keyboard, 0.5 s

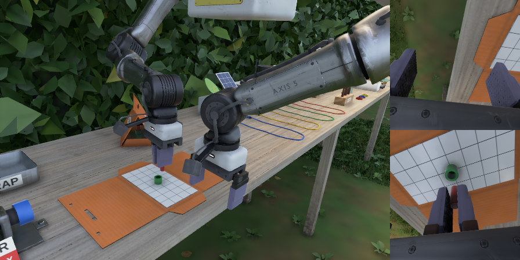R -66 311 604, 0 100 0, -60 0 80, 11. L 57 312 485, -4 100 3, -72 -5 70, 94. Base. Camera 377, 2 35 93, 100 -5 0

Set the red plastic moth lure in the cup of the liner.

R> x2 B 16 3 0.0
